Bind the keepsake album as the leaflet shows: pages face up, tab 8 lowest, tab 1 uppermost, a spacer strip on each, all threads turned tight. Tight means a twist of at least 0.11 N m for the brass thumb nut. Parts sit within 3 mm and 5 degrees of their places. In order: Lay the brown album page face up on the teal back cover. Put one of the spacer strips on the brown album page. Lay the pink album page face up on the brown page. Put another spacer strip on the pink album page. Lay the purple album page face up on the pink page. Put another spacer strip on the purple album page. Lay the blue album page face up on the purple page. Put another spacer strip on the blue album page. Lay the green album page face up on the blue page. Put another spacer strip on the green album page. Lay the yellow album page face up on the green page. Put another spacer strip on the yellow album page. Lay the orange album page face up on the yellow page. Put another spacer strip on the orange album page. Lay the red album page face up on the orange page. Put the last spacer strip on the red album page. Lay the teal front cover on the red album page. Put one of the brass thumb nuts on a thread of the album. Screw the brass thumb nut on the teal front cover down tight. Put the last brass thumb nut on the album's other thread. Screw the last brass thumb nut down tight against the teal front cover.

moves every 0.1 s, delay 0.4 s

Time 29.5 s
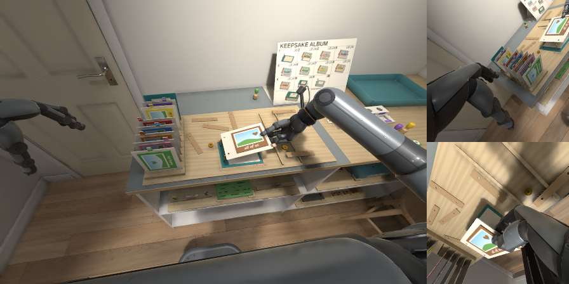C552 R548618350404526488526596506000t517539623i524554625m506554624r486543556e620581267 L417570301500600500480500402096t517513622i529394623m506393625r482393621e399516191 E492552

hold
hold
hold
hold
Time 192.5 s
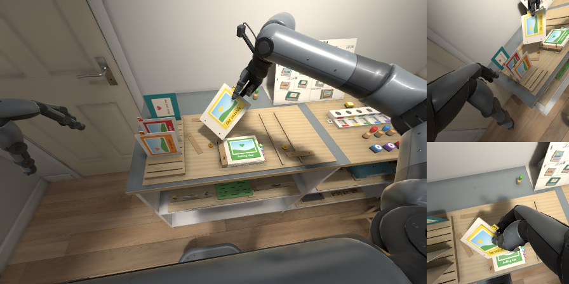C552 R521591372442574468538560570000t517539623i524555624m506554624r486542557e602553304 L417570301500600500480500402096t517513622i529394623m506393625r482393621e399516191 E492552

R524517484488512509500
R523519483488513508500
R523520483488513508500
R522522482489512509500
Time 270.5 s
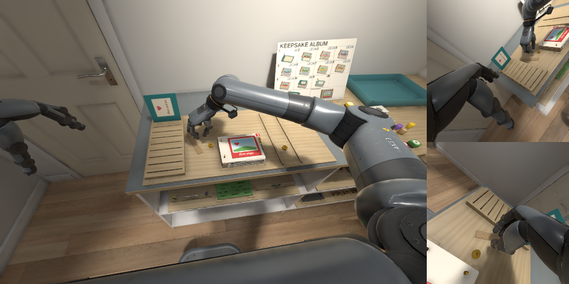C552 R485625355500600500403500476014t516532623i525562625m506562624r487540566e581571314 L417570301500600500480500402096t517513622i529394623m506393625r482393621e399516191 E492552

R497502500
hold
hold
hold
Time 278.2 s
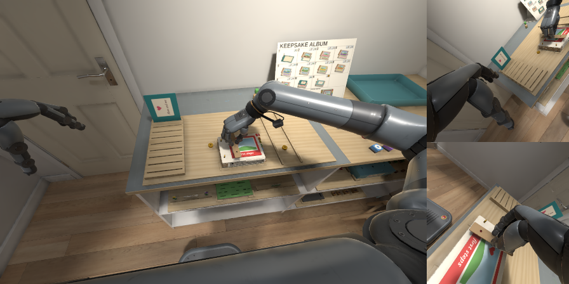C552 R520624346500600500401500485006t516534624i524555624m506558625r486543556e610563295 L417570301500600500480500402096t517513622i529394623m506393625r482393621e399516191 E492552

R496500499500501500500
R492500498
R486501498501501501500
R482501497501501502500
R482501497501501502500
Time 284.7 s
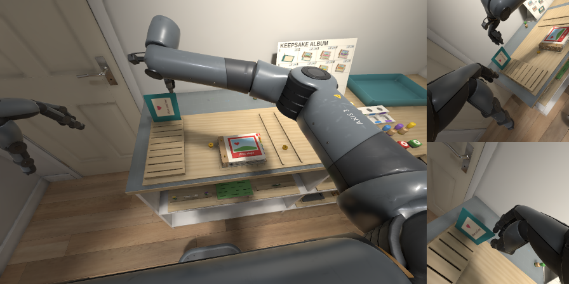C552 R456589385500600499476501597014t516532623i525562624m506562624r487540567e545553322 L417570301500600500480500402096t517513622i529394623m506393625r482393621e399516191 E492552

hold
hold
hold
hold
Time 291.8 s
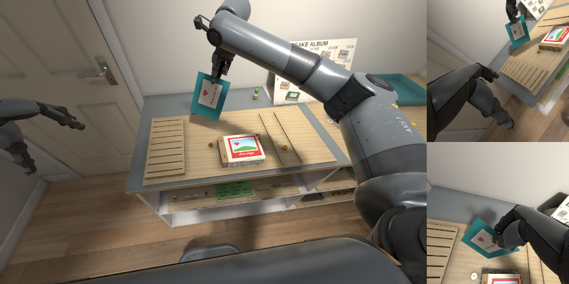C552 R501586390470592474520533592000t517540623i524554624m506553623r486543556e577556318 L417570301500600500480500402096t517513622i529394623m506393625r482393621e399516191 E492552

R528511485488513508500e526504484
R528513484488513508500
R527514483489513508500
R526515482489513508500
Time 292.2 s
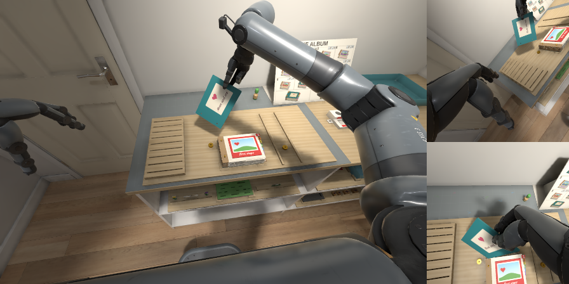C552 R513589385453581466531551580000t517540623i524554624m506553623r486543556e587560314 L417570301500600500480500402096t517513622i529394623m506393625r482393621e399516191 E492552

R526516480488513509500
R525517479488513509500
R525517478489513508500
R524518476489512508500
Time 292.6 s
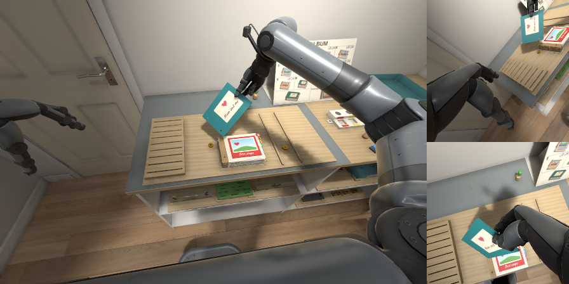C552 R524594378436569465538568563000t517540623i524554624m506553623r486543556e599563306 L417570301500600500480500402096t517513622i529394623m506393625r482393621e399516191 E492552

R524519475489512509500
R523521475488513509500
R521522474488513508500
R519523474489512508500
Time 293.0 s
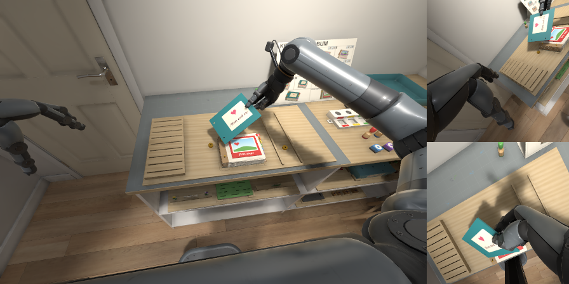C552 R535601370422554469539582542000t517540623i524554624m506553623r486543556e610565295 L417570301500600500480500402096t517513622i529394623m506393625r482393621e399516191 E492552

R518521475490511507500
R514516481493508505500
R509510488495505503500
R504505494497502502500
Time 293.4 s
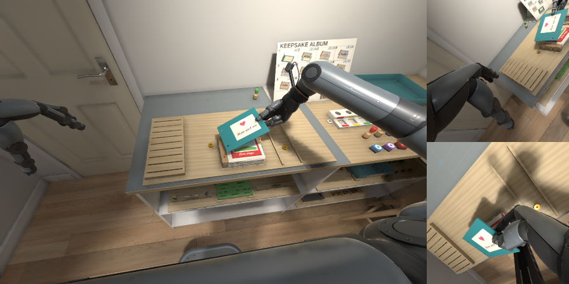C552 R544609359410538477534592520000t517540623i524554624m506553623r486543556e619564281 L417570301500600500480500402096t517513622i529394623m506393625r482393621e399516191 E492552

R501502498
hold
hold
hold
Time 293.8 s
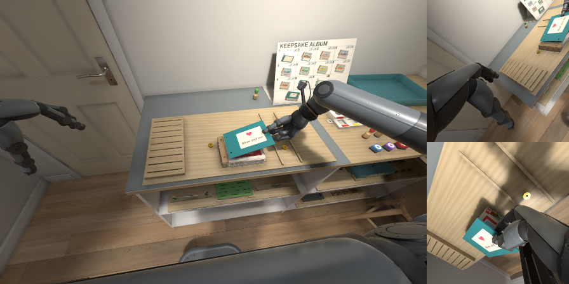C552 R550616351405529486528596505000t517540623i524554624m506553623r486543556e623561273 L417570301500600500480500402096t517513622i529394623m506393625r482393621e399516191 E492552

hold
hold
R496502499502500503500
R492504498505501506500
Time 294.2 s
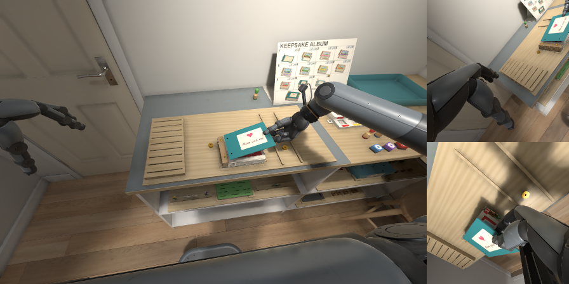C552 R551617351405528486527596504000t517540623i524554624m506553623r486543556e623561272 L417570301500600500480500402096t517513622i529394623m506393625r482393621e399516191 E492552

R490506497505501507500t503524490i499486494m500487494
R490506497504500506500
R492505498503500503500
hold
R499501500
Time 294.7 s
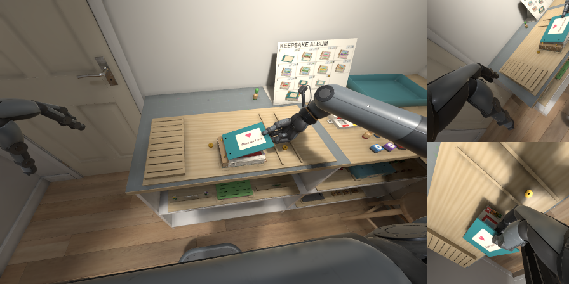C552 R549618350404524487523597507000t517540623i524554624m506553623r486543556e624562271 L417570301500600500480500402096t517513622i529394623m506393625r482393621e399516191 E492552

hold
hold
hold
hold
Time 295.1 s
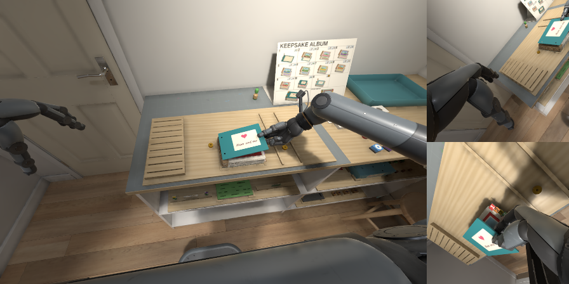C552 R546619349403520488518598512000t517540623i524554624m506553624r486543556e624564270 L417570301500600500480500402096t517513622i529394623m506393625r482393621e399516191 E492552

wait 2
R500500500
R500500501500499500500
R500500501499498501500
R500500501499498501500
R499500501500499500500
hold
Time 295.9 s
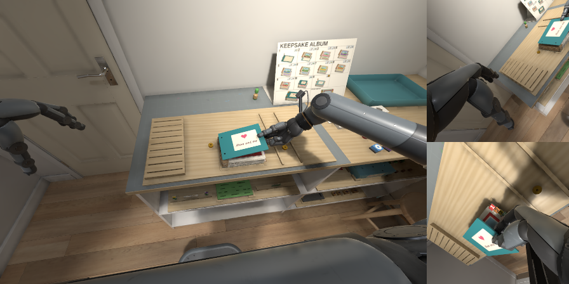C552 R546620350403520488518598511000t517540623i524554624m506553624r486543556e624564270 L417570301500600500480500402096t517513622i529394623m506393625r482393621e399516191 E492552

hold
hold
hold
hold
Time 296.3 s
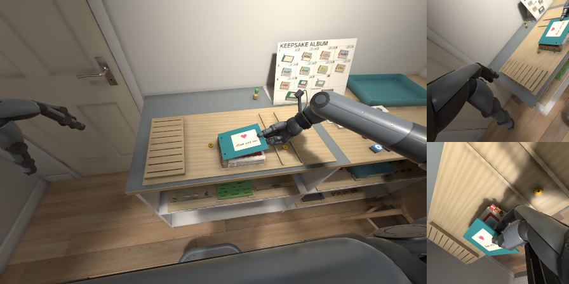C552 R546620350403519486518598511000t517540623i524554624m506553624r486543556e623565271 L417570301500600500480500402096t517513622i529394623m506393625r482393621e399516191 E492552

hold
R501501499
hold
R500502500
R500504500
R500505500
R500506500
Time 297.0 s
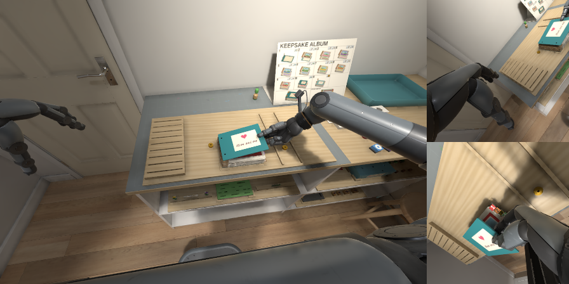C552 R546620350403519486518598511000t517540623i524554624m506553624r486543556e623565271 L417570301500600500480500402096t517513622i529394623m506393625r482393621e399516191 E492552

R500505500
hold
R499501499
hold
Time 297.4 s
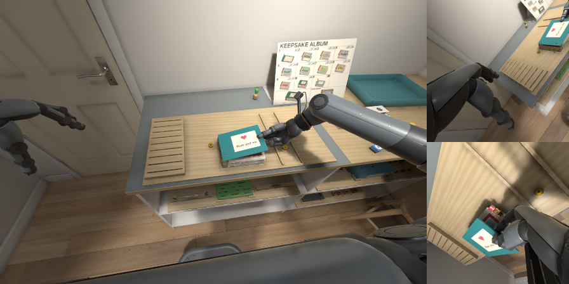C552 R546622350403519486518598511000t517540623i524554624m506553624r486543556e623566271 L417570301500600500480500402096t517513622i529394623m506393625r482393621e399516191 E492552

R500500500
Rt502524489m500487492
hold
hold
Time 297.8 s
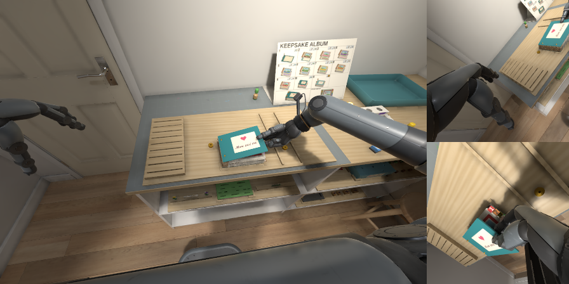C552 R546623350403519486518598511000t517540623i524554624m506553624r486543556e623567271 L417570301500600500480500402096t517513622i529394623m506393625r482393621e399516191 E492552

hold
hold
hold
Rt501513495i499493497m500493496
Rt500500501i500499500m500499500
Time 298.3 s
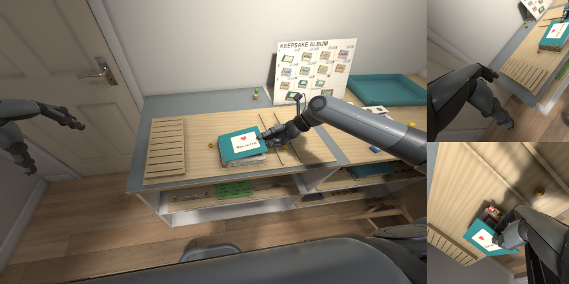C552 R546623350403519486518598511000t516540623i524554624m506553624r486543556e623567271 L417570301500600500480500402096t517513622i529394623m506393625r482393621e399516191 E492552

Rt500499500i500501500m500501500
Rt500499500i500502500m500502500
Rt500499499i500502500m500502500
Rt500498500i500503500m500503500
Rt500494499i501506500m500507500r500499504
Rt500495500m500506500r500498506
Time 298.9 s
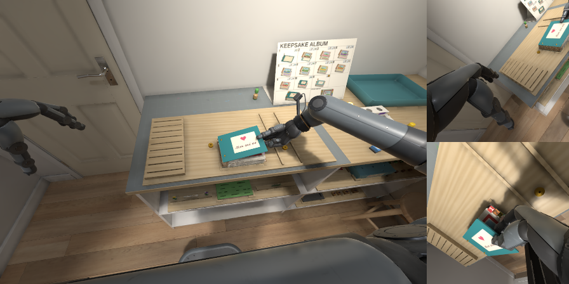C552 R546623350403519486518598511000t516538624i524555624m506554624r486543556e623567271 L417570301500600500480500402096t517513622i529394623m506393625r482393621e399516191 E492552

Ri500504500r500497507
Ri500502500r500498506
R500500500500500498500
R499500500500500496500r500500503
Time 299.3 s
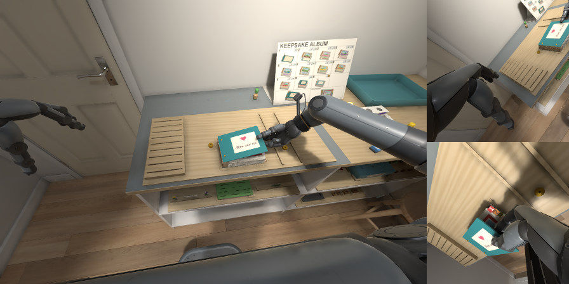C552 R546623350403519486518598511006t516535624i525559624m506558624r486543557e623567271 L417570301500600500480500402096t517513622i529394623m506393625r482393621e399516191 E492552

R499500499499500492500
R498501499499501487500
R498501500499501484500
R498501500499502482500i500499500
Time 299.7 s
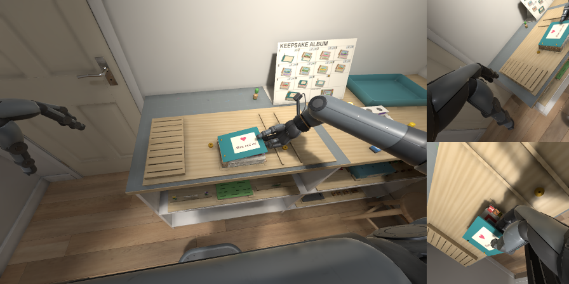C552 R546623350403520486519598511014t516532624i525563624m506562624r487540565e623567271 L417570301500600500480500402096t517513622i529394623m506393625r482393621e399516191 E492552

R499501500500502482500
R503501500500501484500
R508500501500501487500
R513499502500500490500
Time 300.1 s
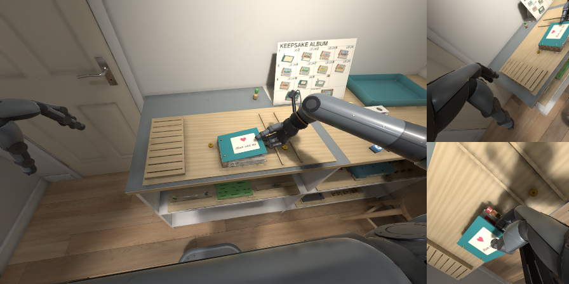C552 R545624350408536486535593510014t516532624i525563624m506562624r487540567e622564274 L417570301500600500480500402096t517513622i529394623m506393625r482393621e399516191 E492552

R517499502501500491500
R518497502501500492500
R516492502501500490500
R512485502502500487500
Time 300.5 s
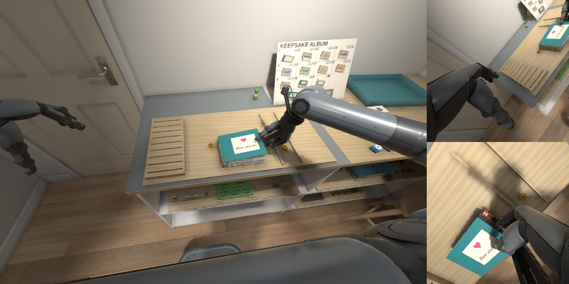C552 R547625350419557488556582509014t516532624i525562624m506562624r487540567e621562277 L417570301500600500480500402096t517513622i529394623m506393625r482393621e399516191 E492552

R508481501503498485500
R505481500505494482500
R502484500507489480500
R500488500508484480500
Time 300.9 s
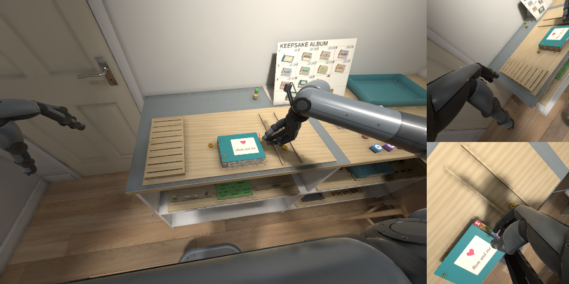C552 R554624351427568489567573510014t516532624i525562624m506562624r487540567e622559277 L417570301500600500480500402096t517513622i529394623m506393625r482393621e399516191 E492552

R499492499509481479500
R498494498510479479500
R498496498509479479500
R498497497509480480500
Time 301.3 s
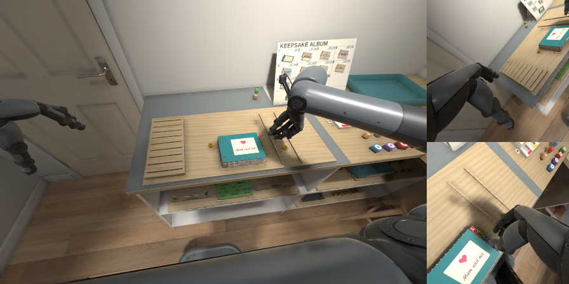C552 R558617351448585490582553521014t516532624i525562624m506562624r487540567e620556280 L417570301500600500480500402096t517513622i529394623m506393625r482393621e399516191 E492552

R498497498508483484500e497499505
R499498498505488489500
R499499499503493493500
hold
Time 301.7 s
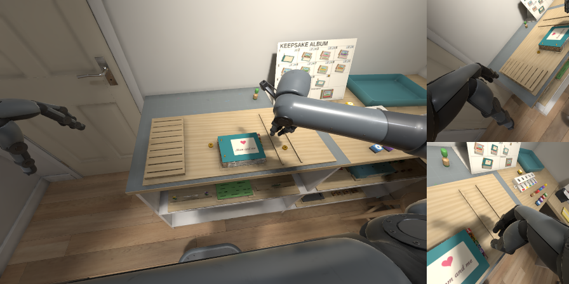C552 R558614351480598493583521552014t516532624i525562624m506562624r487540567e619558283 L417570301500600500480500402096t517513622i529394623m506393625r482393621e399516191 E492552

R500500500
hold
hold
R504503501500496500500t501494500i501506500m500506500
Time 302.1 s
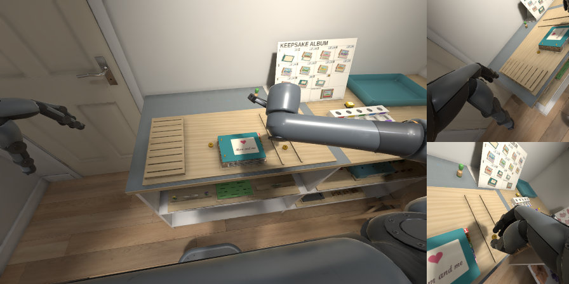C552 R558613350500600500573500568014t516532624i525562624m506562624r487540567e618557285 L417570301500600500480500402096t517513622i529394623m506393625r482393621e399516191 E492552

R509507502500492500500t501491500i501509500m500509500
R515512502500486501500
R520517503500481501500t500495500
R525521504500478500500
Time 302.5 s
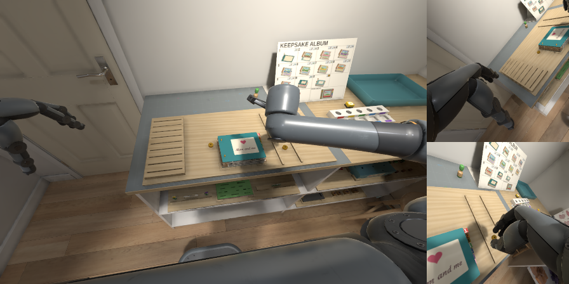C552 R559613350500600500573500569014t516532624i525562624m506562624r487540567e618557285 L417570301500600500480500402096t517513622i529394623m506393625r482393621e399516191 E492552

R527524505500476500500
R525523504500477501500
R522521503500481501500
R516515503501486501500
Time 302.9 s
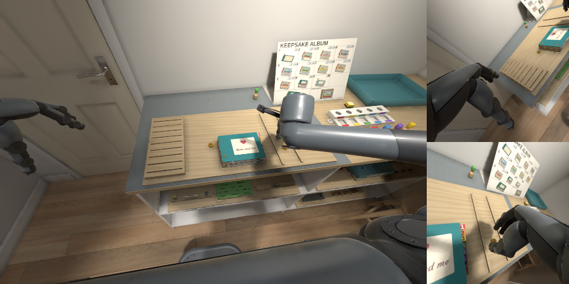C552 R567620352500600500551500586031t517523624i526571624m506571624r487540567e623550274 L417570301500600500480500402096t517513622i529394623m506393625r482393621e399516191 E492552

R510511502501491501500
R505505501500495500500
hold
R500500500
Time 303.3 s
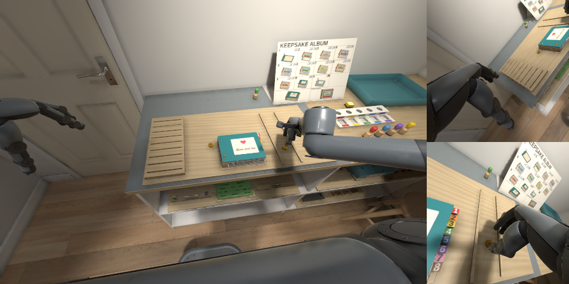C552 R575628354500600499526500596032t517523624i526571624m506571624r487540567e624544267 L417570301500600500480500402096t517513622i529394623m506393625r482393621e399516191 E492552

hold
hold
hold
R499504499
R498509497
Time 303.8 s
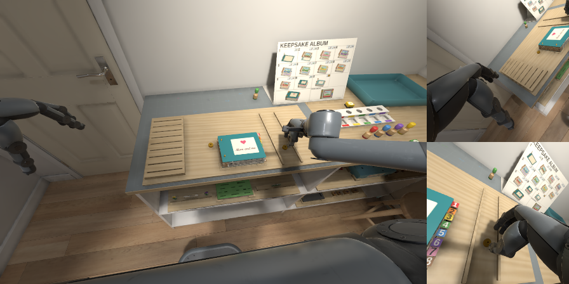C552 R577630354500600500520500598032t517522624i526571624m506571624r487540567e625542266 L417570301500600500480500402096t517513622i529394623m506393625r482393621e399516191 E492552

R499514496
R499516496
R499514498
R500511499
R500507500
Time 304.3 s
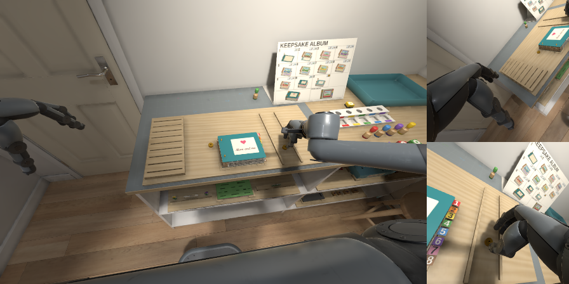C552 R577632353500600500520500598032t517522624i526571624m506571624r487540567e625544266 L417570301500600500480500402096t517513622i529394623m506393625r482393621e399516191 E492552

R500504500
R500502500
hold
hold
